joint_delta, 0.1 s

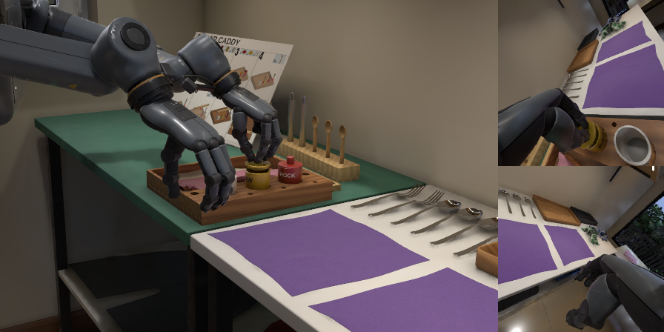R joints 103 136 -122 140 48 -61 76, 412 -489 956, 0 -1 -100, 76 -65 0, 55, tips 16 11 124, 27 82 125, 6 83 125, -16 83 121. L joints 67 24 -69 97 35 -69 57, 580 -137 906, 8 0 -100, -86 51 -7, 4, tips 17 -35 123, 24 -51 124, 6 -59 125, -14 -42 56. Torso joints 600. Base. Camera 294 -1378 1264, 20 94 -29, 98 -21 2

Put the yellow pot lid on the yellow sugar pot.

R500500500500500500500501t500500500i500500500m500500500r500500500 L493502500501494509503496t499486495i500501499m500512494r500501500 B500500500
